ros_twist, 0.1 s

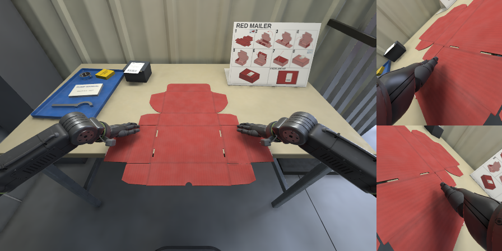R 486 -237 773, -6 8 -100, 95 31 -4, 26, tips 46 87 62, 22 122 80, 4 129 84, -15 121 82, -34 103 71. L 486 238 772, -7 -8 -99, -95 31 4, 26, tips 47 -87 62, 22 -121 81, 4 -130 83, -14 -122 81, -33 -101 74. Base. Head 0 47. Camera 131 0 1260, 68 0 -73, 0 -100 0

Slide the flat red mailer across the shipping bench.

right_twist: {linear: {x: 0.000, y: 0.000, z: 0.000}, angular: {x: 0.00, y: 0.00, z: 0.00}}
right_gripper: {position: 0.023}
right_thumb: {thumb_x: 0.000, thumb_y: 0.000, thumb_z: 0.000}
right_index: {index_x: 0.000, index_y: 0.000, index_z: 0.000}
right_middle: {middle_x: 0.000, middle_y: 0.000, middle_z: 0.000}
right_ring: {ring_x: 0.000, ring_y: 0.000, ring_z: 0.000}
right_little: {little_x: 0.000, little_y: 0.000, little_z: 0.000}
left_twist: {linear: {x: 0.000, y: 0.000, z: 0.000}, angular: {x: 0.00, y: 0.00, z: 0.00}}
left_gripper: {position: 0.025}
left_thumb: {thumb_x: 0.000, thumb_y: 0.000, thumb_z: 0.000}
left_index: {index_x: 0.000, index_y: 0.000, index_z: 0.000}
left_middle: {middle_x: 0.000, middle_y: 0.000, middle_z: 0.000}
left_ring: {ring_x: 0.000, ring_y: 0.000, ring_z: 0.000}
left_little: {little_x: 0.000, little_y: 0.000, little_z: 0.000}
cmd_vel: {linear: {x: 0.000, y: 0.000}, angular: {z: 0.00}}
head: {pan: 0.00, tilt: 0.00}
